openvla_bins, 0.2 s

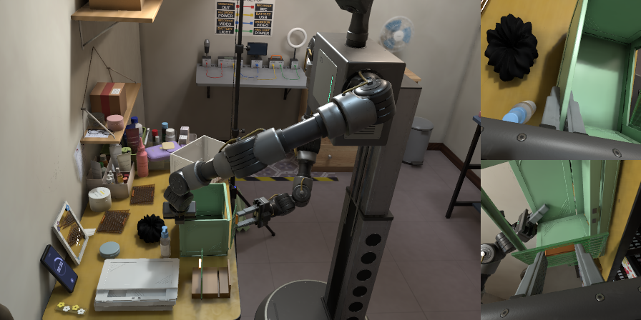R -1 226 1637, -85 22 -48, -5 87 49, 41. L -216 219 1551, -10 50 86, 99 -1 11, 5. Base. Camera 1091, 5 -87 -49

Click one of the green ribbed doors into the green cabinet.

126 128 129 126 126 128 72 128 128 128 128 128 128 0 128 128 128
